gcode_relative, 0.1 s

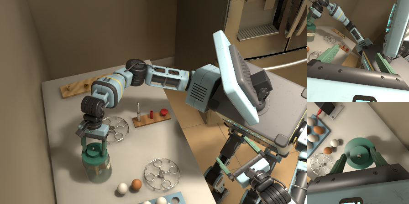R 624 -446 184, 29 13 -95, 40 -91 -1, 73. L 409 44 368, -40 -91 -7, -86 35 36, 110. Base. Camera 1109 263 1372, -52 -42 -74, -62 79 -1

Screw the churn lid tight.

T1 G91 G1 X0.4 Y-0.7 Z-1.9 A-2.9 B3.8 C8.9 S72.6
